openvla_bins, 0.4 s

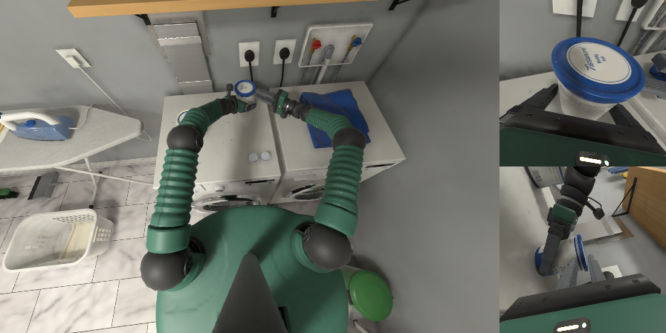R 43 -363 831, -87 -45 20, 0 -40 -91, 25. L -25 -363 929, 41 -42 81, 87 45 -20, 110. Base. Camera 736, 0 -40 -91

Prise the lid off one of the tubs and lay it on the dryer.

128 128 128 128 128 128 58 129 128 130 128 128 128 255 128 128 128
